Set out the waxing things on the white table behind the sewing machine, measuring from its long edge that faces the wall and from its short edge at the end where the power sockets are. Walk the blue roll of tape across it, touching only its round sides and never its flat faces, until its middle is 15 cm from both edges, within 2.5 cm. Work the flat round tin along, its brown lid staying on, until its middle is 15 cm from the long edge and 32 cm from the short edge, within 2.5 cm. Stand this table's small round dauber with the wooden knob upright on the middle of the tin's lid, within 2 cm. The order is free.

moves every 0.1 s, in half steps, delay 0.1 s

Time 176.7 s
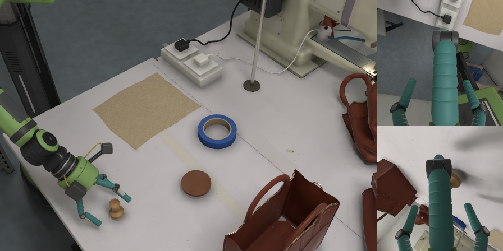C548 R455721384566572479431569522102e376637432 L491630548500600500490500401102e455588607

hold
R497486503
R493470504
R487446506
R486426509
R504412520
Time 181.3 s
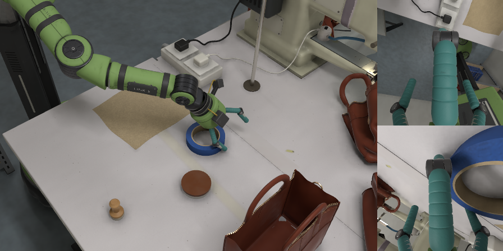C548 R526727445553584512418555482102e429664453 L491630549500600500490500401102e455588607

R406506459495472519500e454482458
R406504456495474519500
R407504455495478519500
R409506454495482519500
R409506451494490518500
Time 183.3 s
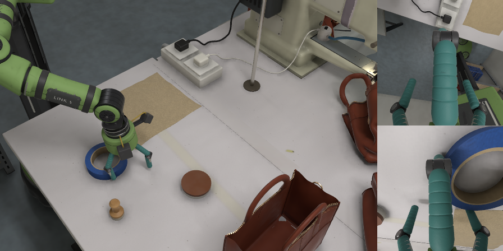C548 R455731423507600499403507522102e389644432 L491630548500600500490500401102e455588607

R418504561503510513500
R421502564503508510500
R425502566
R431500564
R438500557501502502500
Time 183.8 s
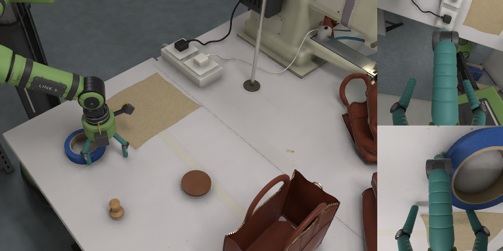C548 R439732436500600500404500528102e381635431 L491630548500600500490500401102e455588607

R446500548500504500500
R457500536500506500500
R474496525
R502484509503504500500
R522478498
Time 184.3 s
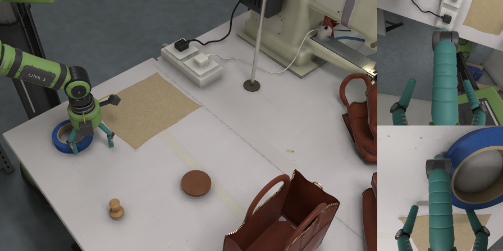C548 R431731443500600500405500530102e378629431 L491630548500600500490500401102e455588607

hold
R515492496
R504498499
hold
hold
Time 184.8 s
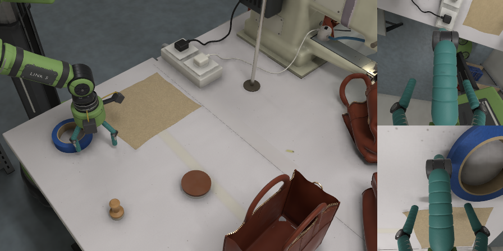C548 R434729442500600501405500531102e379630431 L491630548500600500490500401102e455588607

R502482499500500500472
R507464496499500498500e486490502
R528442487496500495500
R551432473494502487500
R582446455489504478500
R606468440487506469500
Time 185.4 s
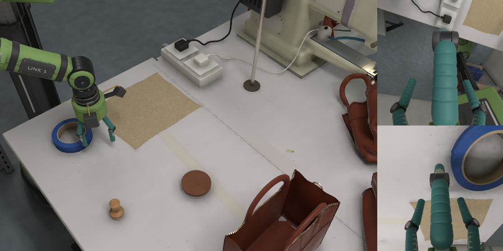C548 R439719439505600499405505531074e377628432 L491630549500600500490500401102e455587607

R624490433484506466500
R628496429485506463500
R630498428483506462500
R630498428482506460500
R630498428482506460500
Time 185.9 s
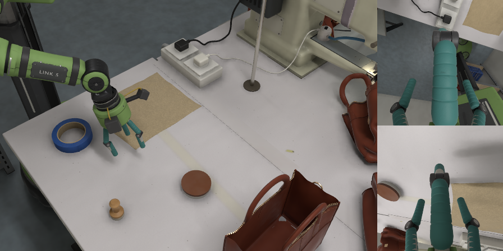C548 R464717426528595488411531534074e385637431 L491630548500600500490500401102e455587607

R630498428482506460500
R630498428482506460500
R630496428482506460500
R628496429482506460500
R627496430481506461500
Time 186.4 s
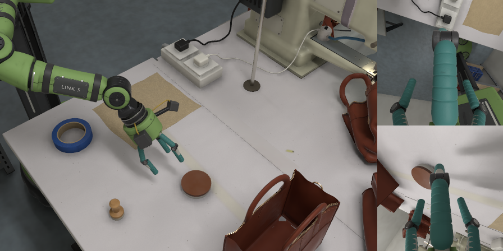C548 R491716412552582477425557532074e397649434 L491630548500600500490500401102e455587607

R622498431482506463500
R616502436483506467500
R596508446489504478500
R572512461
R540510477
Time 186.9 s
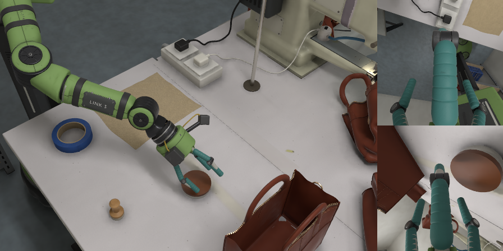C548 R515717399567566468440575529074e415660443 L491630548500600500490500401102e455587607

R519506489497502497500
hold
hold
hold
hold
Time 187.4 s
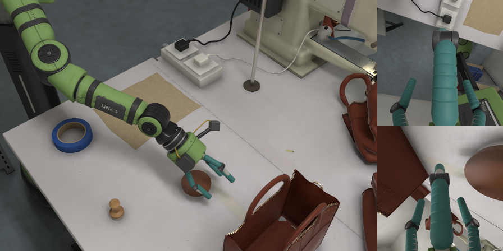C548 R519718397568565466442576528074e419661445 L491630548500600500490500401102e455587607

hold
R498516501500498500500
R498532504500496500500
R494546505500496500500
R491546508500496500500
R481532508501496502500
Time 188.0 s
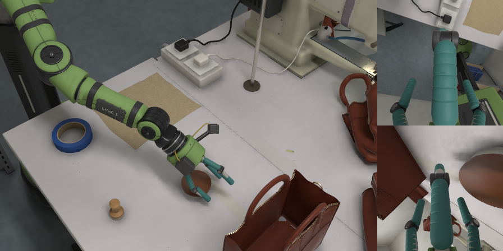C548 R518723398569565468441576527074e420664447 L491630548500600500490500401102e455587607

R472518513503494503500
R462506514502492506500
R450502516503490510500e446478464
R439502517506488513500
R427502519507486515500
